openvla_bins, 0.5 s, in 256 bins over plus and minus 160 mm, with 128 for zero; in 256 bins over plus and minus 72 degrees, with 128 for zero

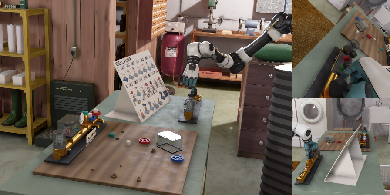R 239 -33 1919, -4 95 31, -21 29 -93, 36, tips 15 12 124, 14 82 126, 6 44 74, -10 40 66, -21 39 60. Base. Camera 1482, 4 -96 -28

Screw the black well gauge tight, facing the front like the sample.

127 127 127 131 58 107 96 128 128 128 128 128 128 128 128 128 128 128 128 128 128 128 128 128 128
